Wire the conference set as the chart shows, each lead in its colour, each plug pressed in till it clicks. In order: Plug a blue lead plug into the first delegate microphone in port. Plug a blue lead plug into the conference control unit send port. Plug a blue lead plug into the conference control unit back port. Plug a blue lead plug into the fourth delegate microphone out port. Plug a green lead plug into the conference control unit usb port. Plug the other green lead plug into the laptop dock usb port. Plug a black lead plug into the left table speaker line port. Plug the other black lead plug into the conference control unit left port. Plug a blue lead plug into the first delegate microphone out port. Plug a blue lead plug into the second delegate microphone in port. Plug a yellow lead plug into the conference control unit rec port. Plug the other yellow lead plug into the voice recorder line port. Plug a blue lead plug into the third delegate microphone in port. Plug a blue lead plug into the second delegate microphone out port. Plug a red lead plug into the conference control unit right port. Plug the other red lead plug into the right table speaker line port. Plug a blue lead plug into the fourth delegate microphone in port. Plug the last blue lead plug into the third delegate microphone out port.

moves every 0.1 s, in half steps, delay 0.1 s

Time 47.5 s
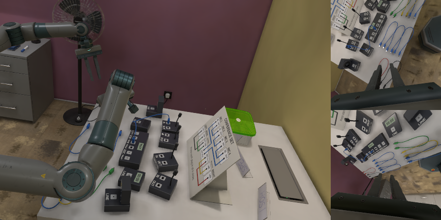C530 R466656499482582554429527435030e459648394 L431674600532594485413522455030e326624599

R515492605524446426500 L523548459551514508500e546486481
R516494598521446424500 L524546455549512509500
R515494592516446423500 L525546453546512509500
R515496587513446423500 L528546450545512511500
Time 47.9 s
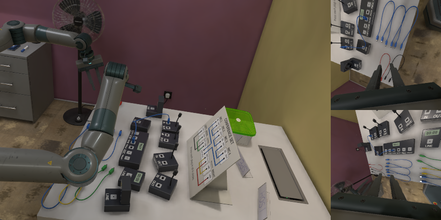C530 R469654519496578562473559424030e459647406 L435683594527595513409530471030e332621596

R517500581510448421500 L530546447545512514500
R516504575506450420500 L531546443547510515500
R517504571504452419500 L535546438546510517500
R515506567500452418500 L535548435545510518500e620506419
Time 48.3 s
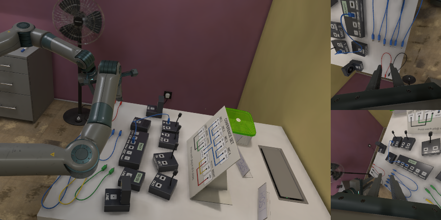C530 R472654534511573568527563427030e457647414 L440692585522590538405529486030e347620589

R518510564496454417500 L538552431545510521500e628514403
R516512559493456417500 L542554426546508522500
R518518554490460420500 L550562417548508524500
R518524548489464424500 L553568409547506525500
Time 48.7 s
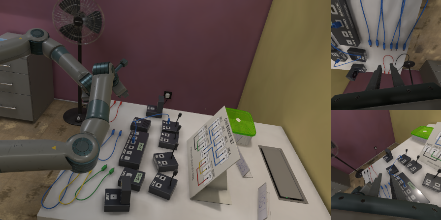C530 R475656546526565571573536441030e456646420 L447701573514578561402519499030e368621573

R517532537491474444500 L555574410542506524500
R514536521495484465500 L549574421535504521500
R508536509 L537570445523502513500
R503532503499498494500 L524560468512502504500
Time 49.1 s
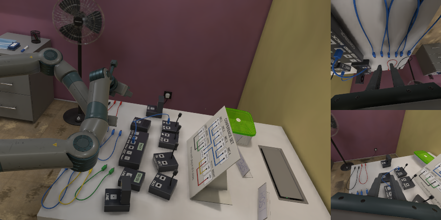C530 R478662553536558573589502455030e455647422 L457714558506561579400503505030e390635547

R500522500 L510540490
R497512500 L503524500
Le503506493
hold
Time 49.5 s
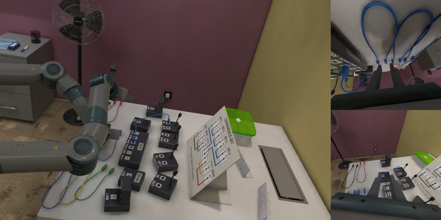C530 R479667553537557573590500456030e455650422 L461723554505557582400500506030e394643539

R498498499 L500498500500500500500
hold
L497498500
hold
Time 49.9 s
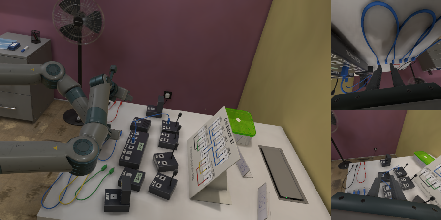C530 R479667553537557573590500455030e455650422 L461724554505557582400500506030e394643538

hold
hold
hold
R496498502 L496498502
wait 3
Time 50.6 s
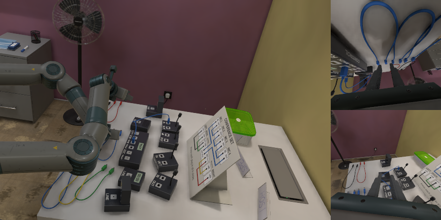C530 R479667554537557573590500455030e455650422 L461724554505557582400500506030e394643538

hold
L498498509500500500491
L499498520
L500502541
L500510557
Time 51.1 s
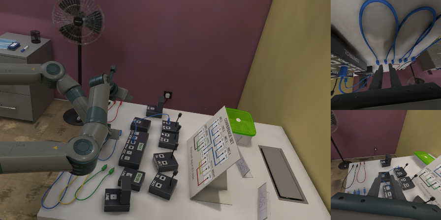C530 R479667554537557573590500455030e455650422 L461724556505557582400500506021e394643539

L501524565
L501534562500502500500
L501540550
L501540534
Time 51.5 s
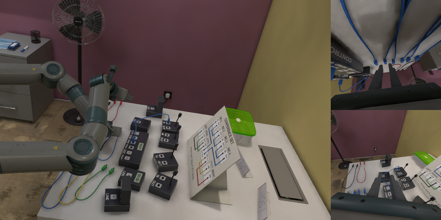C530 R479667554537557573590500455030e455650422 L461727566504557582400500506021e392645544

L500530518
L498516509
L497506503
hold
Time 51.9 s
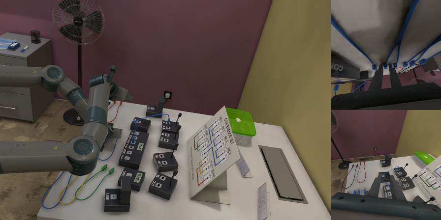C530 R479667554537557573590500455030e455650422 L462733571505557582400500506021e391650545

hold
L497502500498500499479
hold
hold
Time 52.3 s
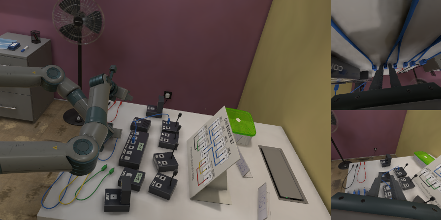C530 R479667554537557573590500455030e455650422 L461733571505557582400500506011e391650545

hold
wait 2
R503492500 L499498502
R508490499 L496488505
R514498499 L489462517500504500500
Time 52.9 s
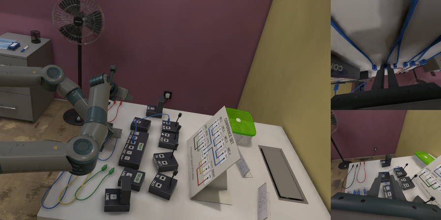C530 R479666554537557573590500455030e455650422 L461733571505557582400500506011e391650545

R514512499 L479432532499510502500e476436552
R507532501500498500500 L465420546496524502500e444420594
R499552502500496500500e498532496 L453422555496538502500e416426625
R489574501500496500500e496544492 L443434551496552502500e392430636
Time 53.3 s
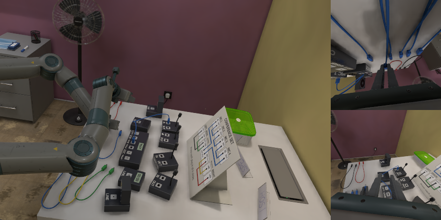C530 R482670554536557574590500456030e455651422 L458723577513558580401500516011e386640554

R480588502500494500500 L436442538497562500500e373444637
R469610500500492500500 L426456515500568500500e358460630
R460624501500490500500 L419470488501568498500e356494617
R452634502500490500500 L421492461503554497500e388522584
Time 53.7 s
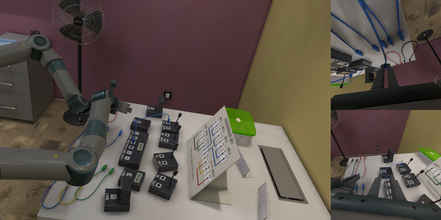C530 R478687554533558575591500460030e454660420 L446713583542559569414500551011e365629578

R450636501 L427512441503538497500e431536550
R452630499500496500500 L442536432
R456618500 L456552433503508500500
R464594499 L474556450
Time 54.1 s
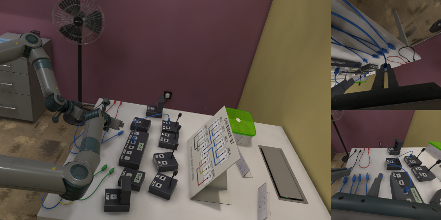C530 R470711555530558576593500463030e451675418 L434716573557558559428501569011e349633590

R476570498 L486550470
R486542499 L493532487
R491522498 L495516493
R496508499
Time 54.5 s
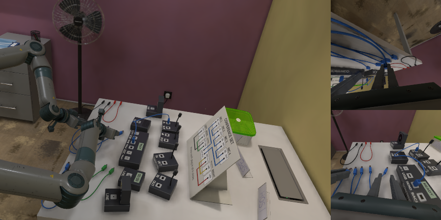C530 R466723555530558576593500463030e447685418 L431725568557557559428500569011e353641588

hold
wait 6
R500498497 L501498498
R501498496
L501498496
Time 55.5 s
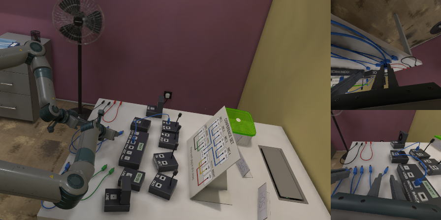C530 R466724555530558576593500463030e446686418 L431725568557557559428500569011e353641588

hold
hold
hold
R502496507500498500495
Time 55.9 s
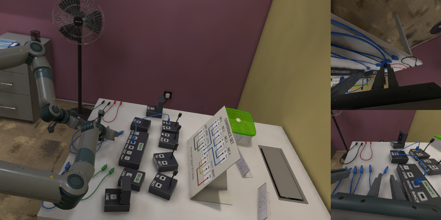C530 R466724555530558576593500463030e446686418 L432725568557557559428500569011e354641588

R505498517500500500500
R511502537500506500500
R515510554500512500500
R522520562501518498500e467510579
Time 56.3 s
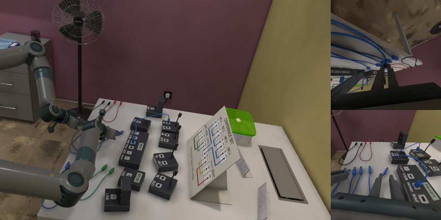C530 R467724558530558576593500463025e446686421 L432725568557557559428500569011e354641588

R522532559501522498500
R517540545501520498500
R512540530501514498500
R509530515
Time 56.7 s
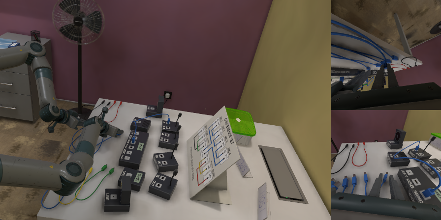C530 R471729568538558572588500453025e439688434 L432725568557557559428500569011e354641588

R503516505
R502506501
hold
R498502499500500500475
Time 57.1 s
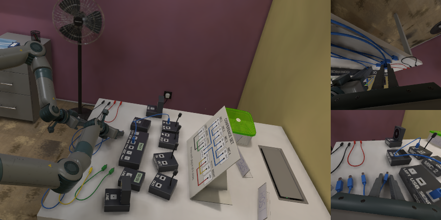C530 R472733571541557571587500450025e437691438 L432725568557557559428500569011e354641588

hold
hold
hold
hold
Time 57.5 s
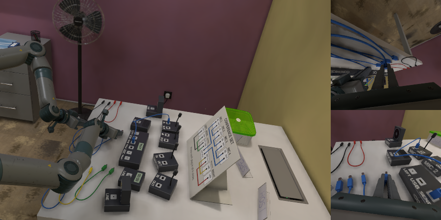C530 R472733571541557571587500450011e436691438 L432725568557557559428500569011e354641588

hold
R500496497 L500488500
R500486497 L500476503
R500464497 L502444510
R501440498 L504412521
R504418495500502503500 L510382539e456414519
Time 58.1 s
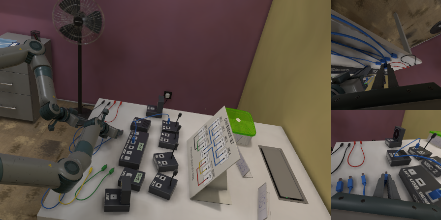C530 R472732571541557571587500450011e437690438 L432722569557557559428500569011e352639588

R506406492502504507500 L514366555e441402522
R510400490504508511500 L521362569
R514398489506512518500e522450502 L525362577
R519394487510518526500e520450501 L531366585
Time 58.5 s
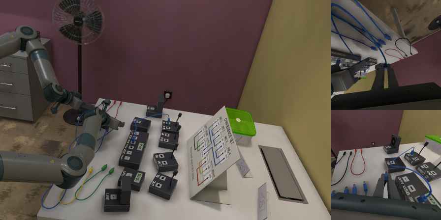C530 R473716570541558571585503448011e441683437 L434700578557557559428500569011e343623592

R522392482513522534500e519450502 L536370589
R526388477517530542500e515456504 L542374591497498497500
R534386474520538552500e511456509 L546380592494494492500
R537390471522544562500e508456512 L549390589481482482500
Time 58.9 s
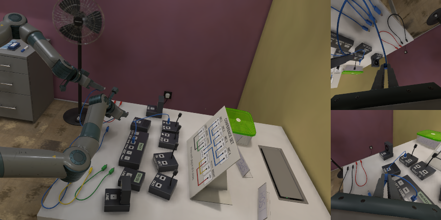C530 R477698567539560570575523438011e445674437 L441677594556558559427501569011e333611594

R539396468522550565500 L550402584469468472500
R541410466521552566500 L547418572455456463500
R541424466521552563500 L544434559449448458500
R538440466519548559500 L542452547447444454500
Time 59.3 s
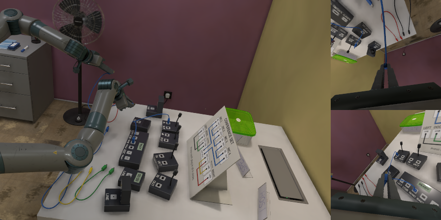C530 R484679562534565568539555427011e446666438 L450660609555560558419522554011e331607593

R534452468515546554500 L539462537447442454500
R534460468514544550500 L536470529447440454500e544514484
R530468470512542549500 L532476524449440456500e545512483
R530474470512542546500 L532482518449438456500e550512479
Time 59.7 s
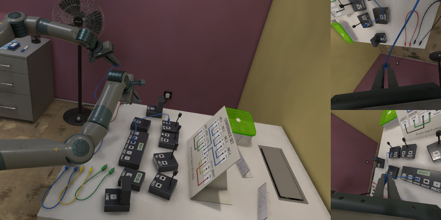C530 R491670557530570566495570428011e446661440 L457652617552565555418557510011e337609591

R531480471510542544500 L531486515449438458500
R530488470510542544500 L531490510449436458500
R530492470510542542500 L531492507450436460500
R528496471508540540500 L529496503452434458500
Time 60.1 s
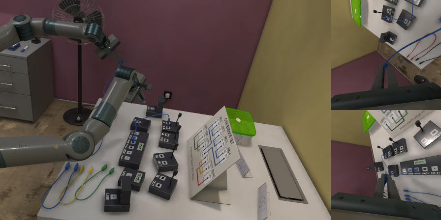C530 R496667552526573563458567439011e446658442 L463650621549570553441571461011e345611588

R528500471508540540500 L531498500453434459500
R527508470508540540500 L531500497455432461500
R527512470507542539500 L532504492453432462500e561510460
R528520469505542538500 L531506487453430462500
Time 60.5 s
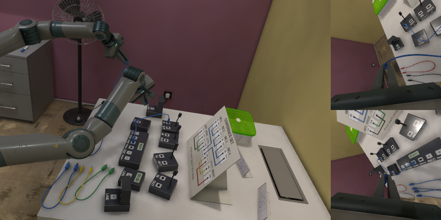C530 R502667547522576561429556457011e447656442 L469650622545574550482563424011e354614583

R528524469505540538500 L531510484455430463500
R526528472506536533500 L528512481461436466500
R523528475504532529500 L526512480467444471500
R515522481504524521500 L518508484478460480500
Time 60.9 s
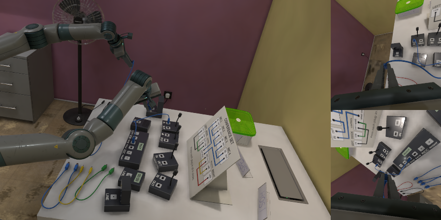C530 R507672542519578559410538479011e447656442 L475652620541578547530537412011e363616576

R507512488503514513500 L509504489486476489500
R501504493501506506500 L502500494
L498498496
hold
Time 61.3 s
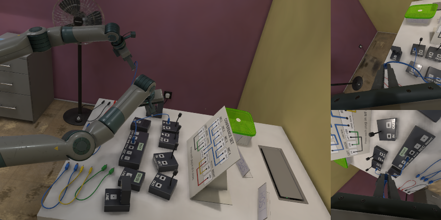C530 R509675540517579558405529490011e447656441 L477654618540579546549524416011e368617573

hold
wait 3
R497498497 L495496496
hold
hold
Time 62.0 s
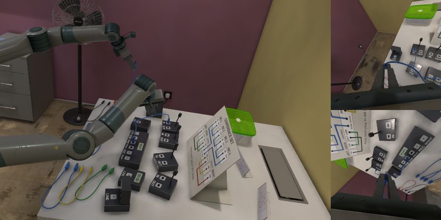C530 R509675540517579558405528490011e447656442 L477654618540579546549524416011e368617573

hold
hold
B498496498
B492486491
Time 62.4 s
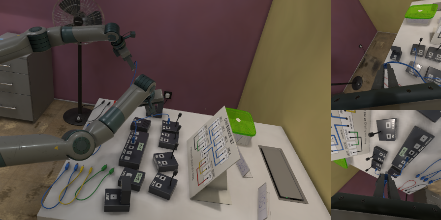C530 R509675540517580558405528490011e447656441 L477654618540579546549524416011e367617573

B485472482
B478460475
B474454471
B474454471
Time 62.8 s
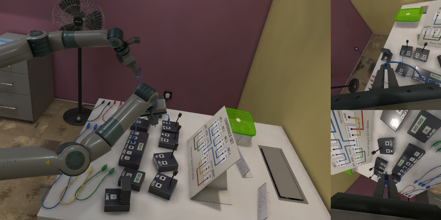C530 R515675514521580557404528495011e447656423 L487654593542579544544524413011e373617558

B478461474
B485472482
B493487491
hold
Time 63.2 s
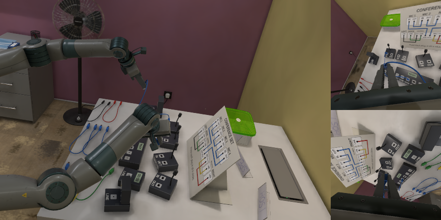C530 R519675481524579556404528502011e445656394 L497653562545579542538525411011e382617534

hold
L496500502498500499500
hold
hold
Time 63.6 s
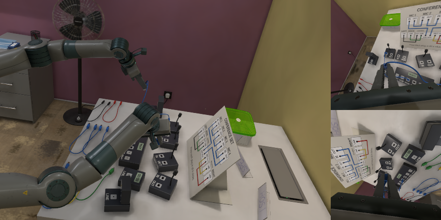C530 R519675483525580555404528502011e445656393 L497654564545579541538524411011e382617533

hold
hold
hold
hold
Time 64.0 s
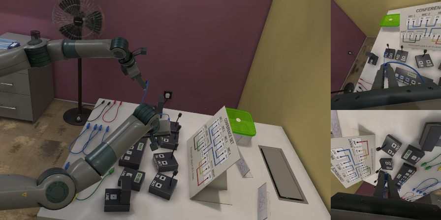C530 R519675483524579556404528502011e445656392 L497654563545579541538524411011e382617533

hold
hold
R498500496502502501500 L498498496498496499500
R501506493502506504500 L501502493495490496500
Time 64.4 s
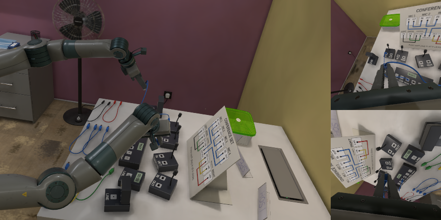C530 R519675483524579556404528502011e445656392 L497654563545579541538524411011e382617533

R507520485503514513500 L510508482486478491500
R513538477504524521500 L518516471477464487500
R520570470507534529500 L529530452473454483500
R525598463508540532500 L536544434473454483500
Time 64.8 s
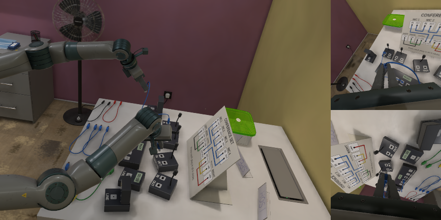C530 R521680480523581555403520512011e445657392 L499656560544581540553513416011e385618530

R524620461507536529500 L537556417482466488500
R521628465504530524500 L535560410
R513628474503518515500 L525562412498494496500
R507614482502510507500 L518560421e521530471
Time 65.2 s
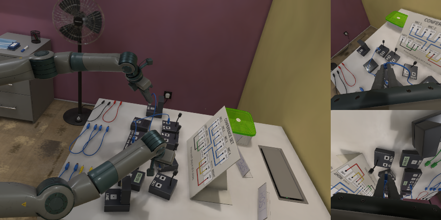C530 R525701474520582553405502533011e444664390 L506666547541582539568501427011e393623520

R502584491 L510554441
R499554494 L506544458
R497524497 L499530476
L496518489
